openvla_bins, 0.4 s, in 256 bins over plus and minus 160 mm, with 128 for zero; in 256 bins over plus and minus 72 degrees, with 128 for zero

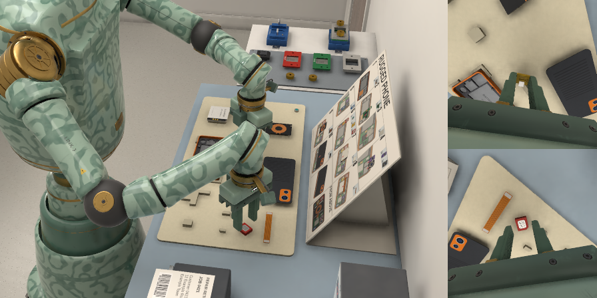R 47 154 1229, 1 78 62, -75 42 -52, 34. L 66 -12 1438, 0 78 62, 60 50 -63, 22. Base. Camera 924, 0 -78 -62

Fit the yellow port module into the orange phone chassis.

128 128 128 128 128 128 79 105 119 135 128 181 169 42 128 128 128
